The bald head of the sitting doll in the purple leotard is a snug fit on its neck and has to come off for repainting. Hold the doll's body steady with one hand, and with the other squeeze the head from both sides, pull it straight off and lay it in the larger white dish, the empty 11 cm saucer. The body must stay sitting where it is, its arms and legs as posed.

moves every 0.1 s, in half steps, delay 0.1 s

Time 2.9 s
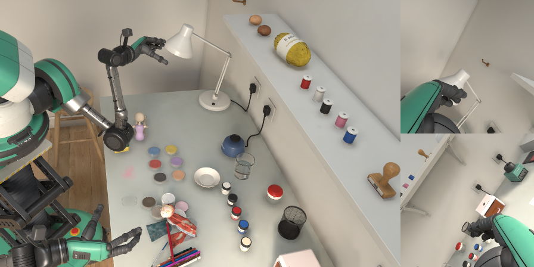C541 R467692384546505589588515454096t515488623i521606624m504606625r487607622l472604602e360736382 L482660548591535521517514402096t515512623i521394624m504394625r487393622l472396602e444732508

hold
R500506500e493502490 L500506500e496506484
R502522499e481508474 L504520498e493516456
R503544496501500502500e475522461 L504538495501500502500e494532438
R503558496e475536461 L504552495e494542433
R503560496e479542466 L504556498e495546439
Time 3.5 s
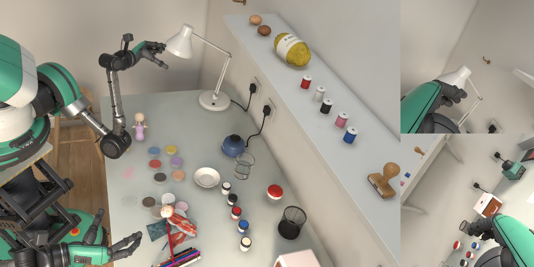C541 R467700384546505589587516454096t515488623i521606624m504606625r487607622l472604602e355740376 L483668547591536521516515402096t515512623i521394624m504394625r487393622l472396602e442738497

R502550499e487542471 L503550501e502540449
R498540501500500500500e490542473 L499542503e511534458
R496538502e493542474 L496538502e515530460
R498536501e493540474 L495538503e515524456
R496526502499500498500e496536471 L495530503499500498500e519514454
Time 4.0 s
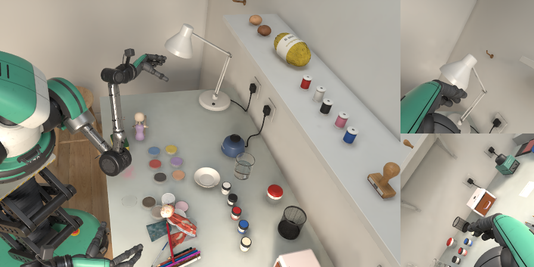C541 R467712384546506589587516454096t515488623i521606624m504606625r487607622l472604602e353751369 L483680548591536521516515402096t515512623i521394624m504394625r487393622l472396602e444747485

R496508502e497522472 L493514504e518498457
R496494502e498504483 Le507488471
R496490502 L495494503
L497498504499498498500
hold
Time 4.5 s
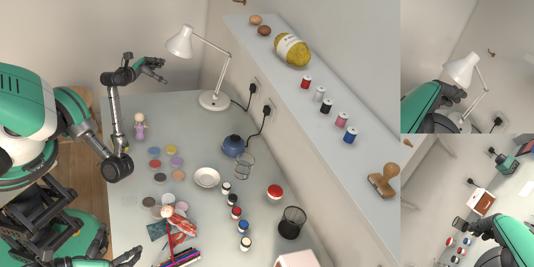C541 R467712384546506589587515454096t515488623i521606624m504606625r487607622l472604602e352753365 L482681548591535521517514402096t515512623i521394624m504394625r487393622l472396602e446746479

hold
hold
Ri501500500r500489501l500498501 L500500500
R498500501i502500500m501500500r500458494l502476507
Ri502500500m502500500r502437467l506446496
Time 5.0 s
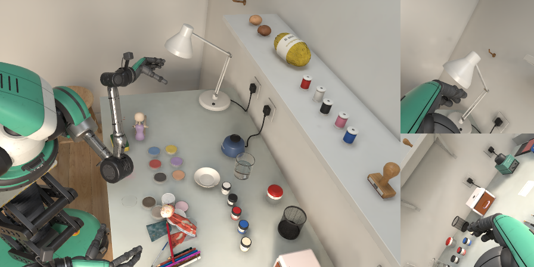C541 R467713384546506589587515454096t515488623i523605624m505606625r487574619l473587608e352753365 L482681548591535521517514402096t515512623i521394624m504394625r487393622l472396602e446746479

Rm502500500r503451448l507440468
Rl504464455
Rl501491466
Rl500501487
Rr500501495l501500495
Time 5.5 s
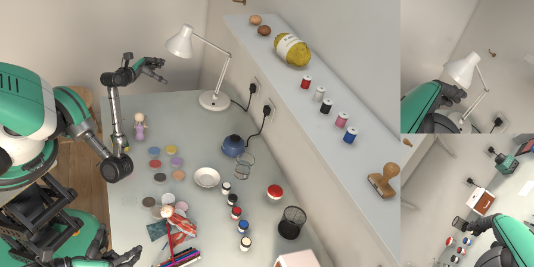C541 R467713384546506589587515454096t515488623i523606624m506606625r490539570l478539563e352753365 L482681548591535521517514402096t515512623i521394624m504394625r487393622l472396602e446746479

Rl501500497
Li501500500r500511501l500502501
Li502500500m501500500r500542494l502524507
Li502500500m502500500r502563467l506554496
Lr503549448l507560468
